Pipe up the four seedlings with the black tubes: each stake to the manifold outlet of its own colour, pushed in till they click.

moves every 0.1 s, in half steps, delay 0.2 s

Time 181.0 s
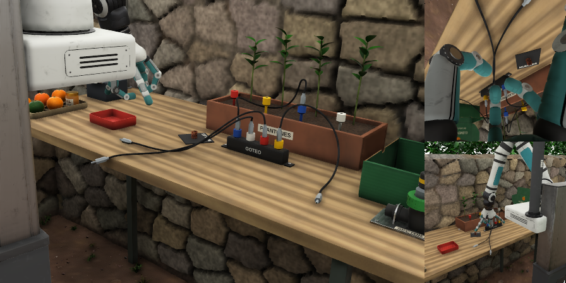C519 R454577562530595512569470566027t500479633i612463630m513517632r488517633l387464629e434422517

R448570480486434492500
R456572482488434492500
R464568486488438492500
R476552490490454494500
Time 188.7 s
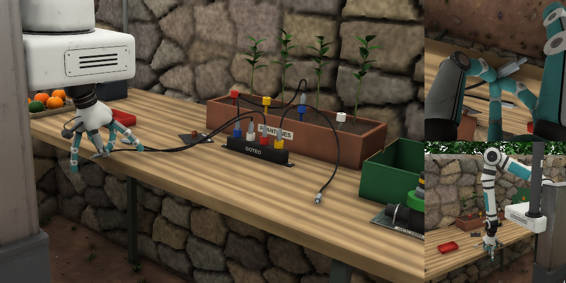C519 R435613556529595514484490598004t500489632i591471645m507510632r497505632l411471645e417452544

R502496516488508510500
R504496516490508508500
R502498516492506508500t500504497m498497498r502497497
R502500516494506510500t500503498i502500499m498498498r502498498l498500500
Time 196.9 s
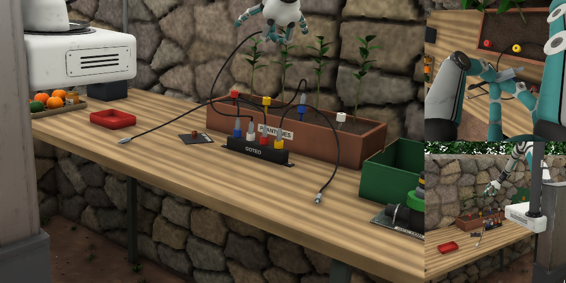C519 R546536582487572568494568427007t500490632i596469642m506513633r494508632l410470644e480429499

R602566458522540552500i497501502
R596576468520534548500i496502502m493486488r508489489
R588582476516530544500
R574584484510524536500
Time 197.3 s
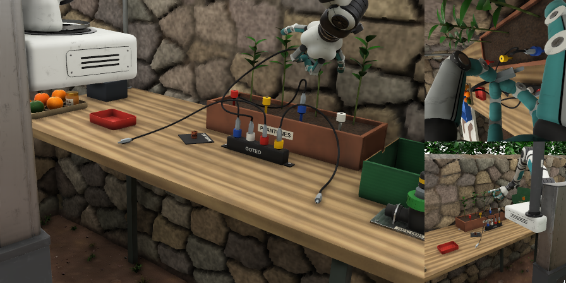C519 R569550573485554583444564448007t500489632i592470644m506512632r495508632l411471645e501448495

R560582490506518528500
R540564496502512518500
R520542500500506510500
R506516502i499500500m494486489r507490490
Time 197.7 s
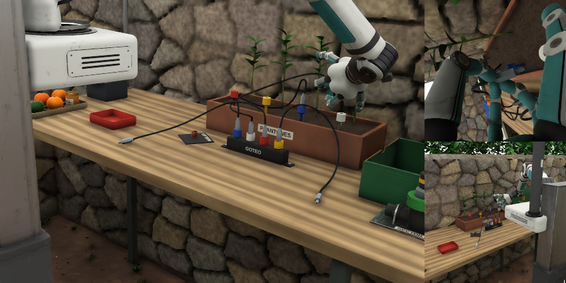C519 R585568570486544589421549463007t500490632i590471645m506513632r495508632l411471645e515476492

R500504500t500511492m496489493r505493493l501501501
hold
hold
Rt500511491m495489492
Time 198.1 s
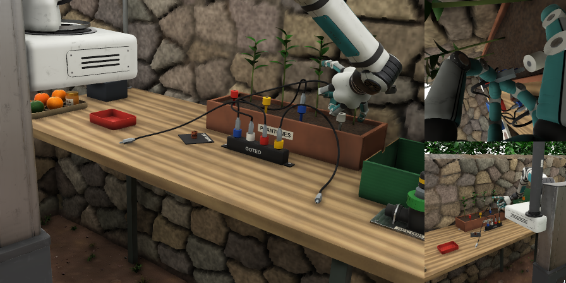C519 R587572570486544589419547464007t500490632i589471645m506513632r495508632l411471645e517484492

hold
R496496500
R494496502
hold
hold
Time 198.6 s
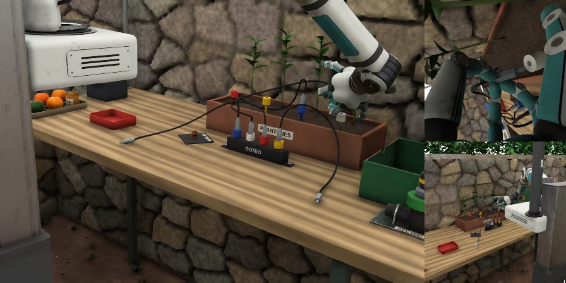C519 R587572570486544589419547464007t500490632i589471645m506513633r495508632l412471646e516484492

hold
hold
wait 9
R500504500504502506500
R502512502506502510500t500509493m496490494r504494494l499500500
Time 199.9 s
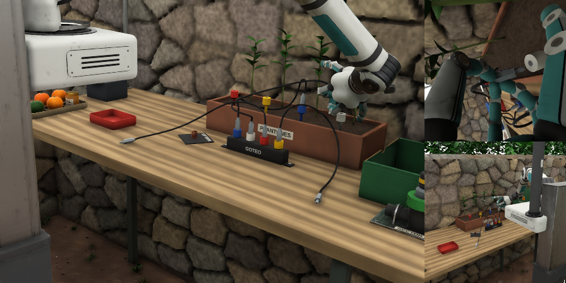C519 R587572570486544589419547464007t500490632i589471645m506513633r495508632l412471646e516483492

R500514504506500510500t500508494m497491494r504495495
R494510504504500506500m497491495r503495496
R492508504t500507495m497492495
R490508504t500508494m497492495
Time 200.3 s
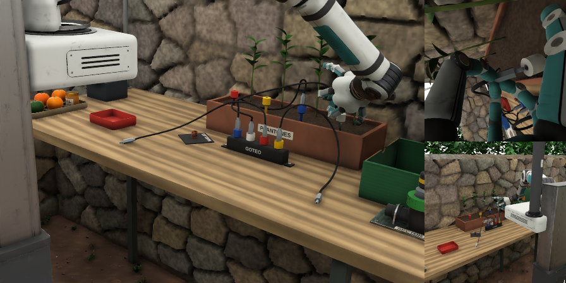C519 R587574571484540590417543466007t500490633i589471645m506513633r495508632l411471645e517489492

R496510500t500509493m497491494r504494494
R502508496m496491494
R504506494l500500499
R502500494t500508494m497492495
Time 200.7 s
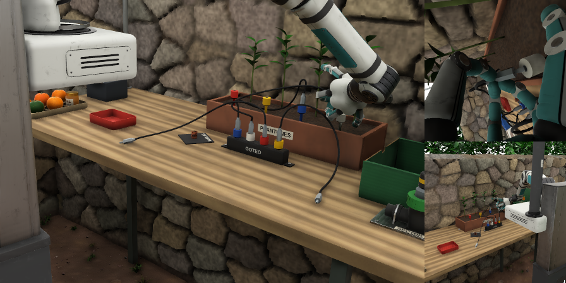C519 R586576572484540590416543466006t500490633i589471645m506511632r494507632l411471646e517490493

R504498490t500508493m496492495
R508496486498500498500
R512494484496502492500
R514496482494502488500t500509493
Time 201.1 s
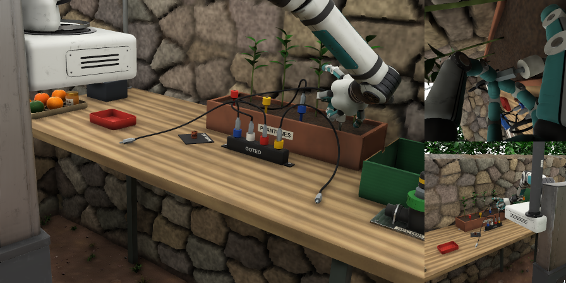C519 R587576572484540590416543466006t500490633i589471645m505511632r493507632l411471645e517492492

R514498480492500486500
R514500480490500482500
R512506482488500480500
R510508484488500482500
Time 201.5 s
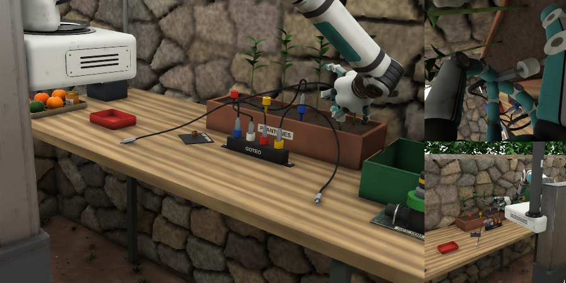C519 R590574569488545589421549464007t500490633i589471645m502513633r492506632l411471645e517488492

R506512488492502488500
R504516492
hold
R500508494
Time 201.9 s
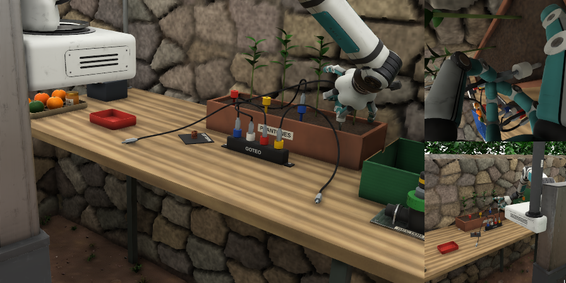C519 R591575567494551586426555462009t500490633i589471645m499514633r489505632l411471645e516483492

hold
hold
R502508492t500511491i502499499m502487492r512494492l498499500
R504508490t500519482i505498498m497480484r516488484l496498498
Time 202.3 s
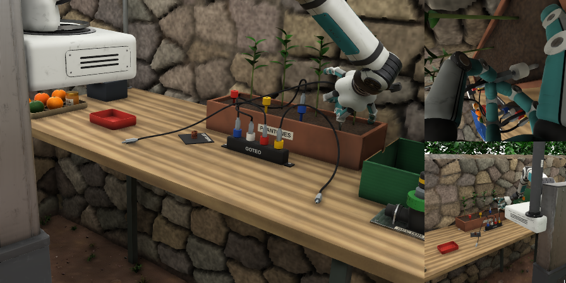C519 R592575567494551586426555462009t500490633i589471645m499514633r489505632l411471645e516483492

Rt500526471i504499498m493475474r521482474l497499499
Ri501500500m493474474l501500500
Ri498501501
Rt500525473l503501501
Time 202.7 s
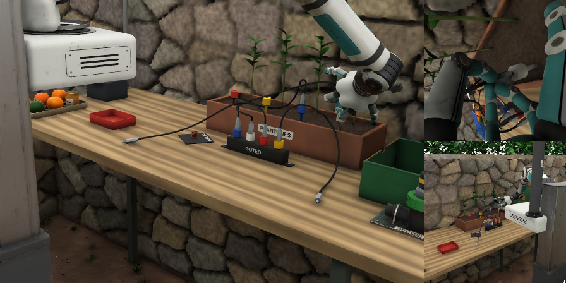C519 R592575567494551586426555462008t500491631i592470644m495513631r487504632l407470643e517484491

hold
hold
R494506492
R494508492
R494510494
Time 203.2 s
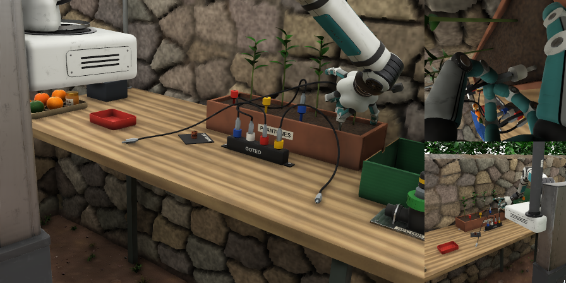C519 R593575567494551586426556462008t500492631i590471645m495512631r487503632l411471645e517484491

R492512494
R492516496
R492522496
R490528494
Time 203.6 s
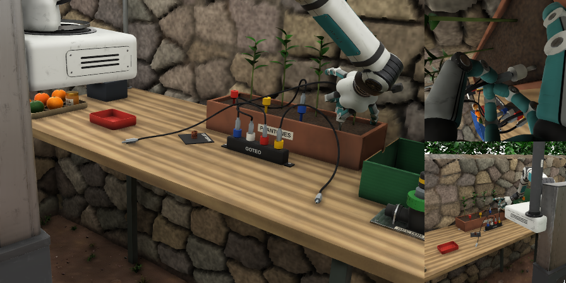C519 R593575567494551586426556462007t500491632i590471645m495512631r487503632l411471645e517484491

R490532494
R490536494
R488536496
R490532496
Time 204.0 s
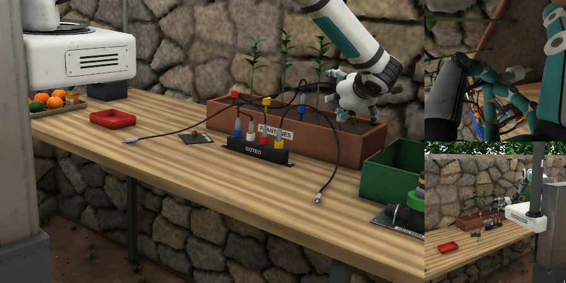C519 R593577567494550586427557462008t500491632i590471645m494511630r487502631l411471645e517485491

hold
hold
R490526496
R492520498
R492512498
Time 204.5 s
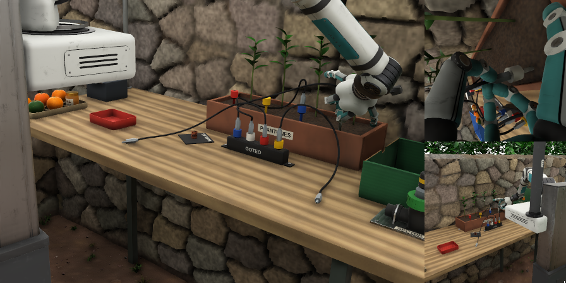C519 R593577567495550586427557462008t500490632i590471645m494511630r487502631l411471645e517486491

R494504498
R496496498
R496492498
R496492498t500526471i499500501m497476478r523484476l500500501
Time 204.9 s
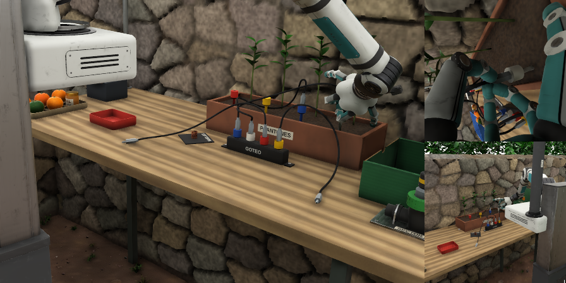C519 R593577567494551586427556462008t500491632i590471645m494511630r487502631l411471645e517485491

R496492498
hold
hold
Ri500500499m495477477r522483475
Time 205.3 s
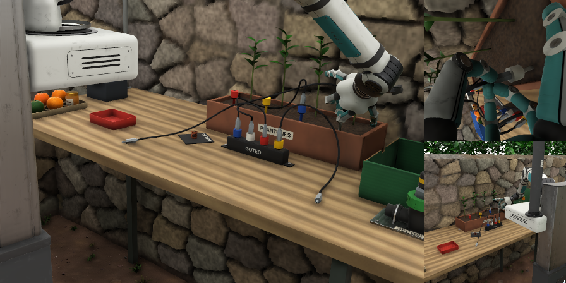C519 R593577567494551586426556462007t500491633i590471645m494512630r487502632l410471645e517484491

R496492496t500519480i506498496m498482483r518488482l494498497
Rt500502493i516495490m507494494r508501493l487496493
R496492492t500489500i517494489m515505501r500511500l481494487
R498486486t500487500i513496491m517507502r499514501l483495488
R502478476t500487501i511497492m517507503
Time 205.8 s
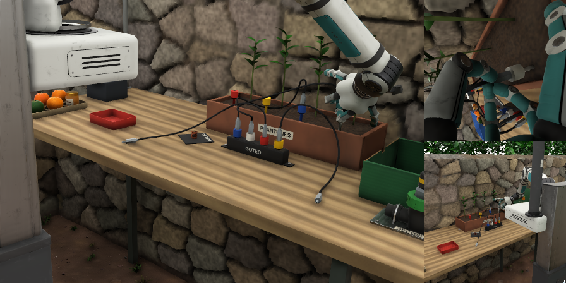C519 R592577567494551586426555462008t500491633i595469642m495512630r487503631l405469643e517484491

R502468462t500494501m510504502r499508502l493498494
R502458448t500499500i505498496m503500501r501503501l496498496
R502450438i502499498
R502448434t500502500
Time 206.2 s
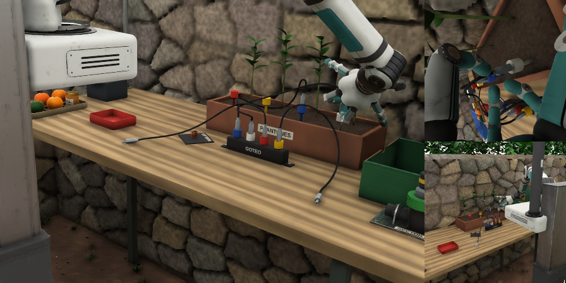C519 R593572562494551586426555462029t500477632i611464631m513519632r487516632l390464632e516479489

R502456446t500501500m499499500l498500498
R500468462500498500500i502499498
R498482482l497499497
R498494494
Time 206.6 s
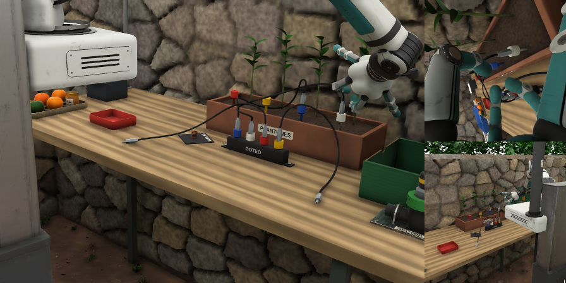C519 R594562548494551586426555462027t500479633i611464631m513517633r488517633l389464631e515470482

Ri501500499
hold
R496500500
R492502494496496492500
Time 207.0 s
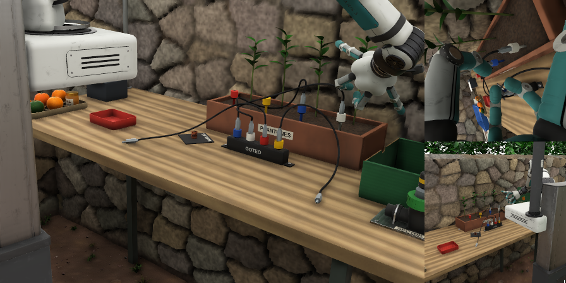C519 R594560546493551586426555461026t500479633i613463629m513517633r488517633l388464630e515469480

R488506484492488482500
R480514470484478468500
R470524454476468456500
R460534438470460448500
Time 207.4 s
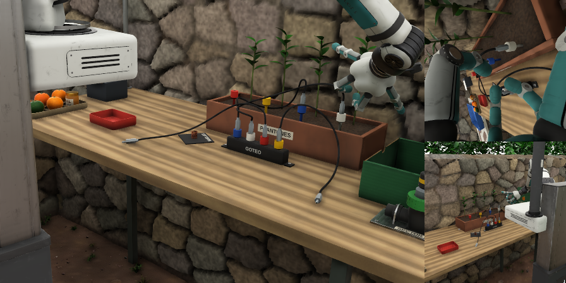C519 R593561544493554584432559457026t500479633i613463629m513517633r488517633l388463630e515468480

R454542428466452446500
R452548426464446448500
R452554426464442452500
R454558426464438456500
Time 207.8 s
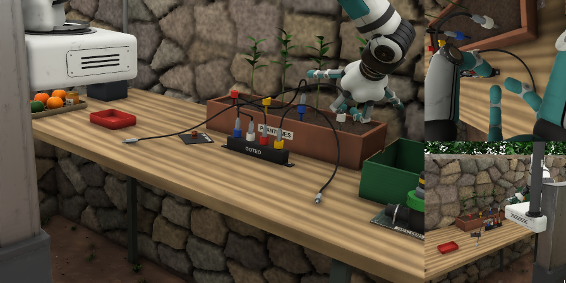C519 R585569531495573568473565429026t500479633i613463629m513517633r488517633l388463630e511458478

R454558426462434460500
R456558430462432466500
R458560434462430472500
R460562438462428476500
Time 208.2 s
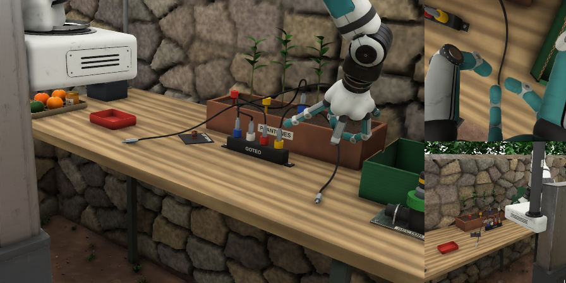C519 R577581516496588548524547415026t500479633i613463629m513517633r488517633l388463630e508452478

R464558444464428480500
R470550454468434486500
R476540466472442492500
R484526478478456496500
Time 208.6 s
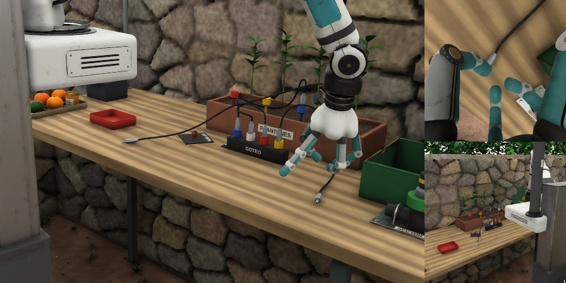C519 R567596499499599517578512439026t500479633i613463629m513517633r488517633l388463630e508453480

R492514488486472498500
R496506496
R498500498498498500500
R498498500500500500500
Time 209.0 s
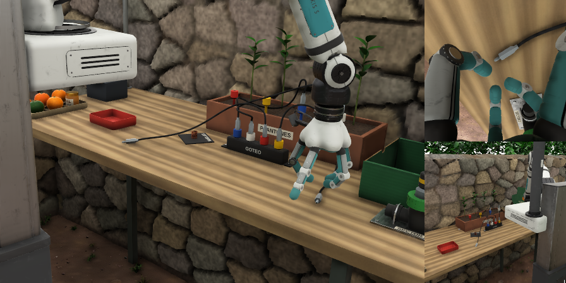C519 R564603493500600501594501467026t500479633i613463629m513517633r488517633l388463630e509455482

R498498500
hold
R498500500
R502506508500502500500
R506516518500504500500
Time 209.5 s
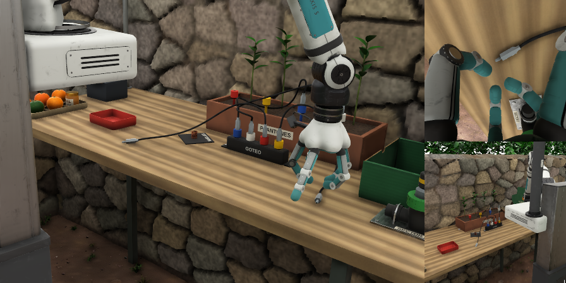C519 R564604493500600500595500470026t500479633i613463629m513517633r488517633l388463630e509456483

R510532530500506498500
R514542538500506498500
R510540532500506500500
R506534520
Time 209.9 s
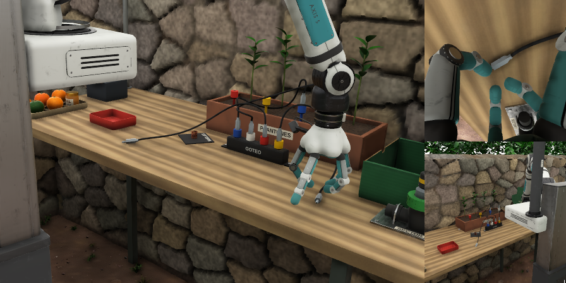C519 R566608497500600500594500467026t500479633i613463629m513517633r488517633l388463630e511460485

R502524508
R500512502
R498504500
hold
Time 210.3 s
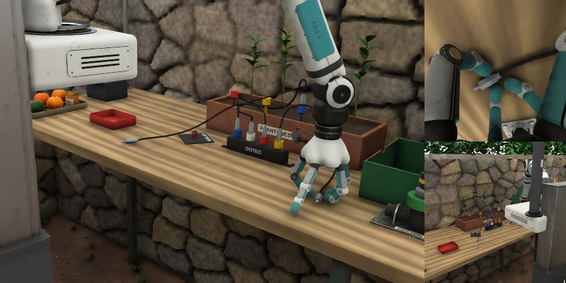C519 R568616502500600500593500464026t500479633i613463629m513517633r488517633l388463630e513468489

hold
R498500500t500502500m499499500r501498500l499500499
Rt500505500m497496500r503496500
R498502498r503496500
Rt500505500m497496500r503496500
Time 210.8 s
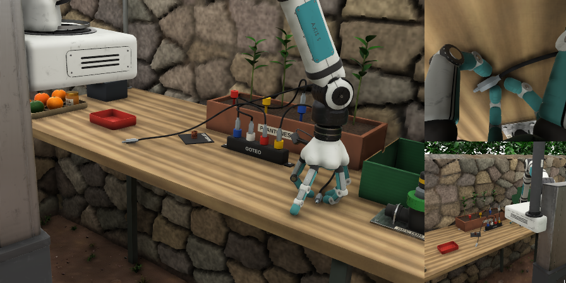C519 R568617502500600500593500464025t500480632i613463629m512517633r488516633l388464630e513468489

Rt500505500m497496500r503496500
R498502500m497496500r503496500
Rt500499500m497496500r499500500
Rm497496500
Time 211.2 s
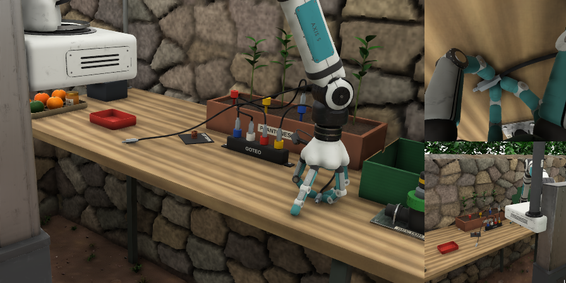C519 R568617502500600500593500464014t500486633i613463629m509512632r491512633l389464631e513469489

Rt500504498i499500501m499498498r502497498
Rt500511493i496501504m497495494r506492494l501500501
Rt500516489i494502505m494492491r509488490l504501503
Rt500515488i494502506m493490490r509488489l507502506
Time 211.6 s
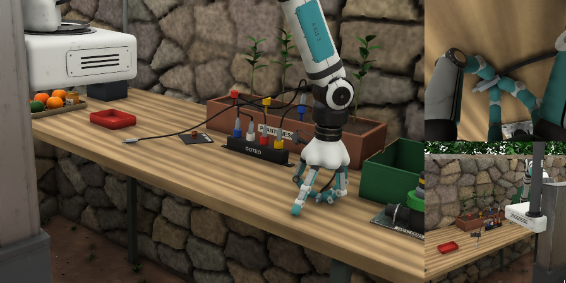C519 R568617502500600500593500464011t500486632i613463629m507509632r491512632l389464631e514469489

Ri494502505l507502506
Rt500512491i494502505m495491493r506489492
Rt500509494i494502505m496493495r505491494l506502505
Rt500506496i494502505m498495497r503493496l505502504
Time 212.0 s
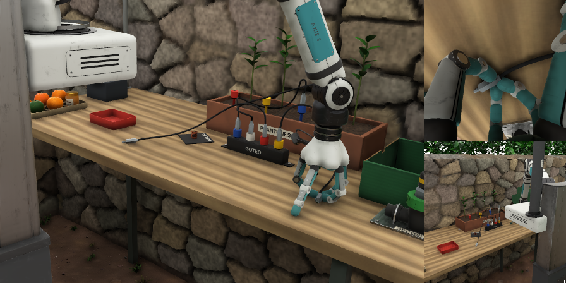C519 R568617502500600500593500464008t500489631i608465633m505509631r494512631l392465634e514469489

R498500498t500504498i495501504m499497498r502495497l503501502
R498488498500498498500t500502499i498501501m500499499r501496498l501500501
R498472498500494496500i500500499r501496498l499500499
R500440498502486492500t500503498m499498498l496499497
R500412496502480490500t500504498r502495497
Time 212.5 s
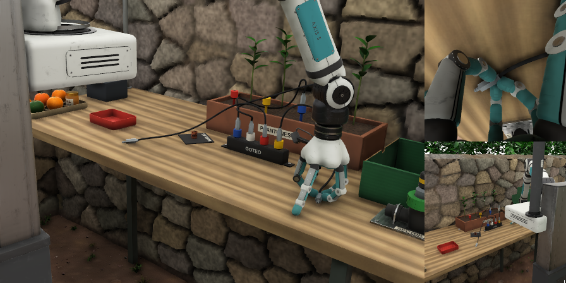C519 R568615502500600500594500465008t500488631i605466636m506509632r493512632l397466637e513468489

R502392496500472486500i504499497m498497498l497499498
R506384500496462482500t500505497i503499497m498496497r503494496l499500499
R508380502494454478500t500505496l501500501
R508380506492448476500t500506495m497495496r503493495
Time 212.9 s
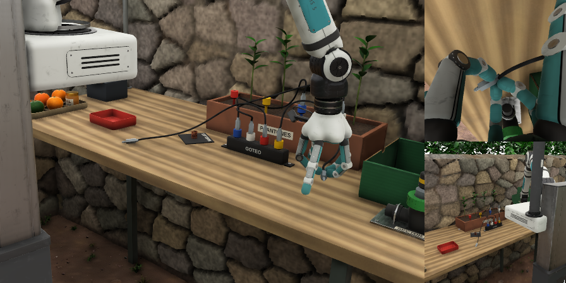C519 R568601502506600501597494476009t500488632i602467638m506509632r493512633l394466635e506452487

R508382512488442476500i503499498l502501502
R508384518484436476500t500507495r504492494l501500501
R508388526478432476500m496494495
R508394534474430476500t500508495i502499498r504491494
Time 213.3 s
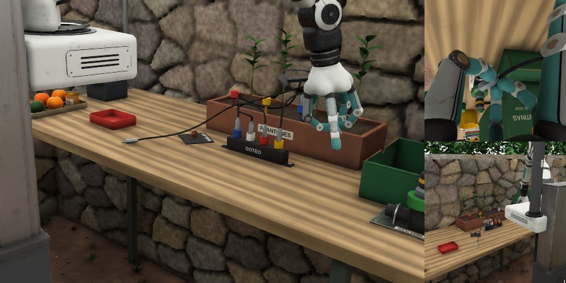C519 R571572503525597502595475520008t500489632i602467639m506509632r493512633l395466636e491433485

R506402538470428478500t500508494r504491493
R504410542466428478500t500509493m495493494r505490493
R500420548462428478500i501500499r505490492l501501501
R496428554458430480500
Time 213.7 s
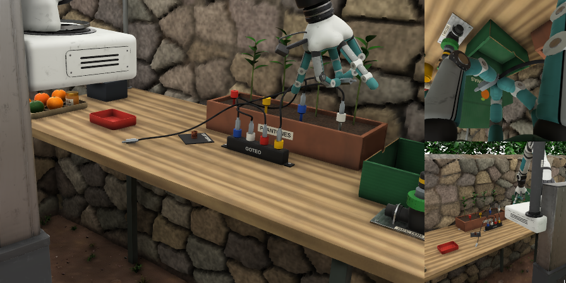C519 R574548511542591502564469570008t500489632i603466638m506509632r493512633l395466636e477422484

R490434558454432480500t500510492m495492493r505489491
R484440564452434480500
R480452568450436482500t500511491i503499498m494491492r506488490l502500501
R476462570446436484500
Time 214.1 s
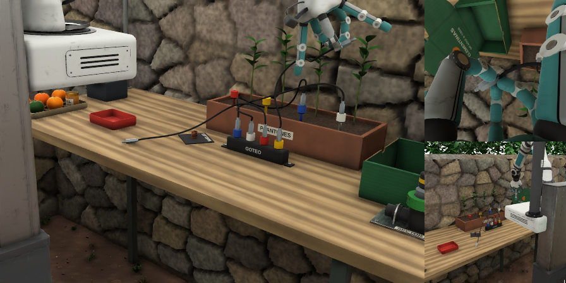C519 R573531523555583501512491599008t500489632i600468640m506509632r493512633l396466637e466417486

R474476570442438484500t500512490i502499498m494491491
R472488570442442486500i500500499m493491491r506487489l503501502
R468500568440444488500t500513489i499500500r507487489l505502503
R466508568436444488500i495502503m493490490r507486488l505502504
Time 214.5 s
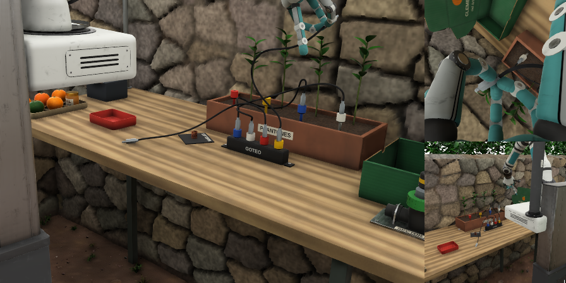C519 R569523538566575498466533588008t500489632i602467639m506509632r494512633l398467638e461416490

R464516568434446490500t500514488i493502504m493489489r508486488l505502503
R464522570434448492500
R462530570432450492500i494502503l501500500
R462538572432452494500i495502503m492490490l502500501
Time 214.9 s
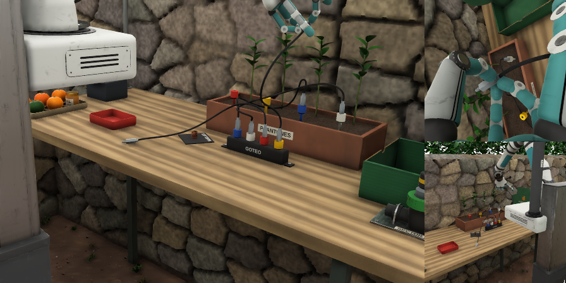C519 R561524554575566493441570540007t500489632i597468641m506508632r494512633l403468642e461419500

R464552572432454496500i495502502l503501501
R466564572432456496500
R470576570436460498500
R476586568442466500500l503501501
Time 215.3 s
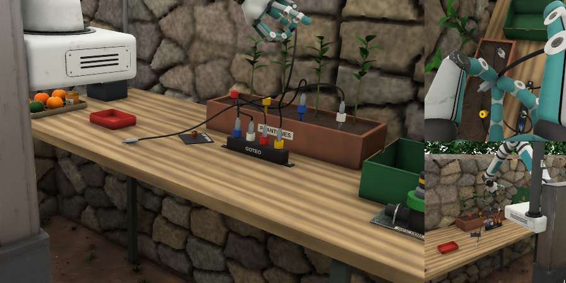C519 R554531569580559490440579485007t500489632i592470644m506508631r495512633l405469643e462427515

R486592566450472500500
R494592564458476500500
R502586556468482502500
R508578544478488502500
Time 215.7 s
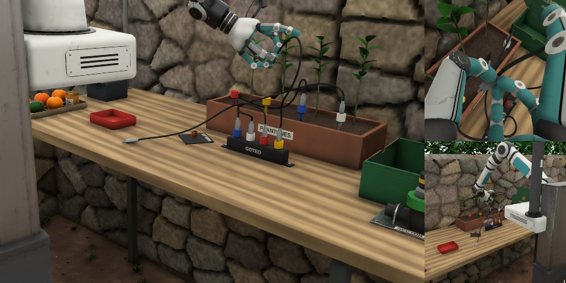C519 R548552587585551486455557431007t500489632i589471645m506508631r495512633l410471644e464445533

R510556528488492500500
R506534516496496500500
R502514506t500513489m493491491r506486489l501500501
Rt500510492i499500501m494493494r504489492
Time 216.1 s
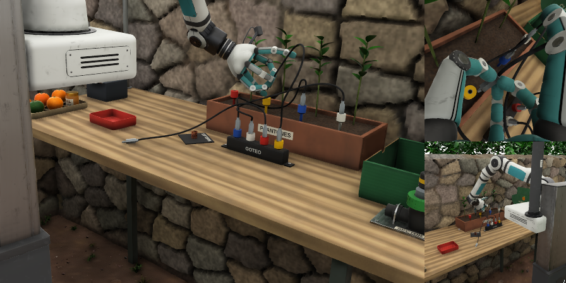C519 R549569598586549485462541417007t500489632i589471645m506508631r495512633l410471644e466464543

Ri500500501
hold
Rm494493493
hold
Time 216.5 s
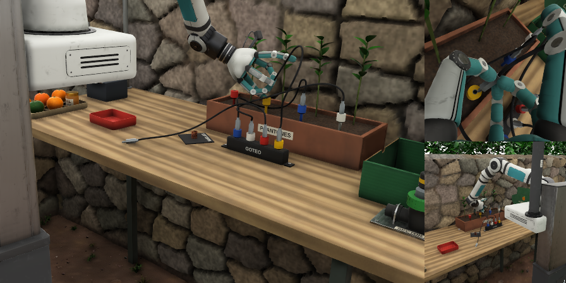C519 R549571599586549485462541417007t500489632i589471645m506508632r495512633l411471645e466466544

R502498494
hold
hold
hold
